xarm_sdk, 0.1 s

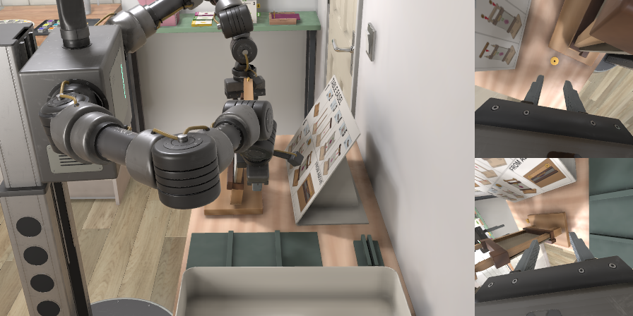R 453 -167 170, 4 64 -76, -5 -76 -64, 60. L 456 202 146, 0 -6 -100, -99 -11 0, 40. Base. Camera 349 -1348 840, 4 88 -47, 100 -7 -3
right.set_servo_cartesian([452.9, -167.3, 169.9, -139.9, -0.1, -3.5])
right.set_gripper_position(461)
left.set_servo_cartesian([455.9, 202.0, 145.7, 179.8, -3.6, -83.9])
left.set_gripper_position(307)
base.move(0.0, 0.0, 0.0)

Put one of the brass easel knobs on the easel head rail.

right.set_servo_cartesian([453.0, -167.9, 169.4, -139.8, -0.1, -3.5])
left.set_servo_cartesian([457.1, 204.9, 84.6, 180.0, -1.1, -84.4])
base.move(-0.1, 0.0, 0.0)
